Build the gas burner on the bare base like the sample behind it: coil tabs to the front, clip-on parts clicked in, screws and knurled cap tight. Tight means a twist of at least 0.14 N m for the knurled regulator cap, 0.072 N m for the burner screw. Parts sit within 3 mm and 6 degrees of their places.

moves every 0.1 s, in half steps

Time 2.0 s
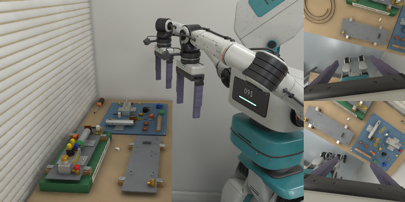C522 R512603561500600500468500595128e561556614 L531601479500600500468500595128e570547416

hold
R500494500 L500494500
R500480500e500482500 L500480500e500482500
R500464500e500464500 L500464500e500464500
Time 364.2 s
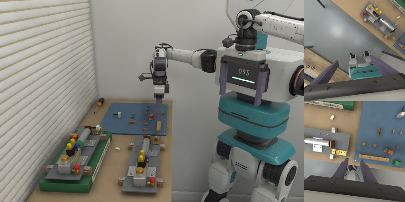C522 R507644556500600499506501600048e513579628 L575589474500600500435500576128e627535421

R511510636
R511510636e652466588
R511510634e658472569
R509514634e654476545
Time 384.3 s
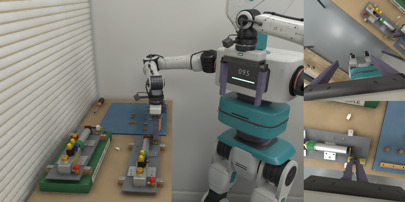C522 R503659529500600500506500600013e498590604 L575589474500600500435500576128e627536421

hold
hold
R498496500500500500516
hold
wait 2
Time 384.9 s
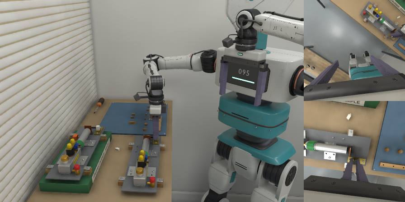C522 R503659529500600500506500600023e498589605 L575589474500600500435500576128e627535421

hold
hold
R502502500
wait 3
R500480500
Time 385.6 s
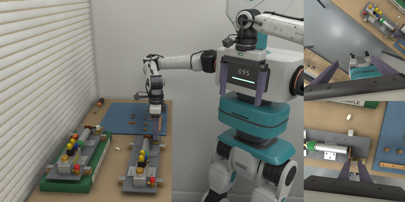C522 R503658529500600500506500600029e498589604 L575589474500600500435500576128e627536421

R499458504500496500500
R498446526500486500500
R495448554500472500500
R494466587500456500500
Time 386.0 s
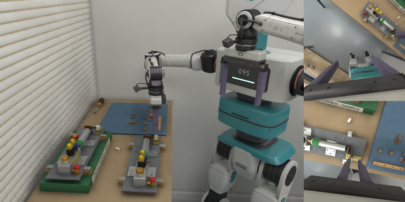C522 R502648535500600499495501600029e500585611 L575589474500600500435500576128e627536421

R492486609502444500500
R490498619502436500500
R490504621500430498500
R492506621500428498500e607462587
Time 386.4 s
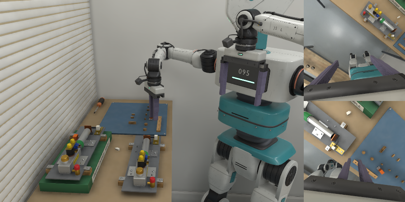C522 R500647560500600499451501587029e519577633 L575589474500600500435500576128e627536421

R492508621502428500500e608468571
R490510619501430502500e608472557
R491512617502434500500
R492518603502444500500
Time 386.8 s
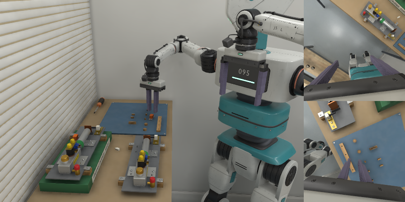C522 R498649586500600499415500552029e542570646 L575589474500600500435500576128e627535421

R492524584502456500500
R495530556502468500500
R496532532502478500500
R499526514
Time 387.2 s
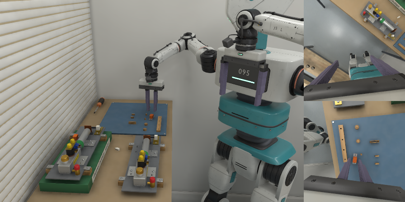C522 R497655599500600500404500529029e550567648 L575589474500600500435500576128e627536421

R501520504500498500500
R500512500
R498506500
hold
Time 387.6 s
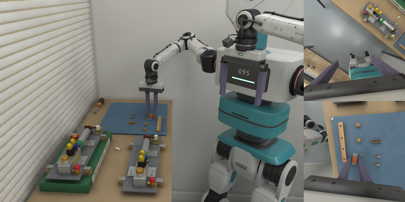C522 R497658600500600500404500528029e550567648 L575589474500600500435500576128e627535421

hold
hold
R500510500e496508499
R498522501
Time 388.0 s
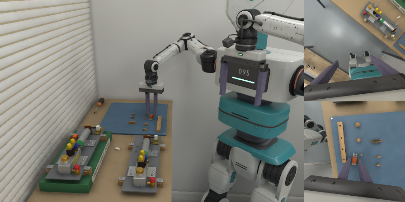C522 R497659600500600500404500528029e549568648 L575589474500600500435500576128e627535421

R498524501
R500522502
R500516500
R500508500
